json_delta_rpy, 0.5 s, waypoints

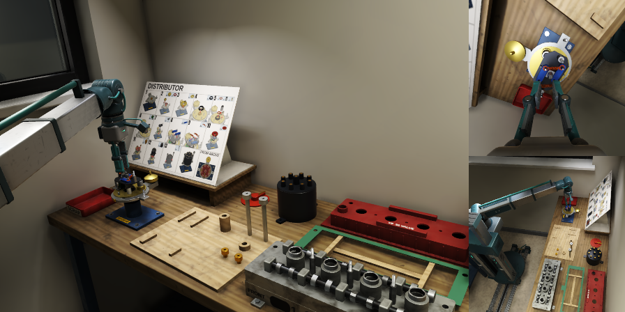R 399 -703 173, 0 0 -100, -50 87 0, 21. Base. Camera -609 -66 587, 62 -71 -34, -77 -63 -8

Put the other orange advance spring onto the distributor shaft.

{"arm": {"position": {"x": 0.3, "y": -0.1, "z": -4.6}, "rotation": {"roll": -0.1, "pitch": 0.1, "yaw": 0.3}, "grip": 0.12}}
